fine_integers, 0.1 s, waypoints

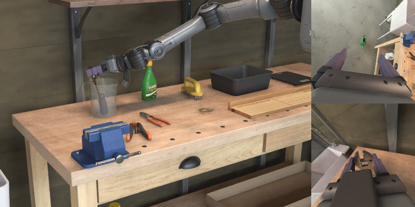R 597 -760 178, 66 -67 -33, -75 -61 -26, 53. L 411 349 364, 56 -15 -81, 3 -98 20, 94. Base. Camera 1374 958 653, -51 -80 -31, -84 54 0
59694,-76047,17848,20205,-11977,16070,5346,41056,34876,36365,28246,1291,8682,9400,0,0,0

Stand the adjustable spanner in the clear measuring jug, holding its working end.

59645,-75988,17740,20223,-11995,16077,7443,41040,34896,36375,28248,1290,8680,9400,1,0,-1
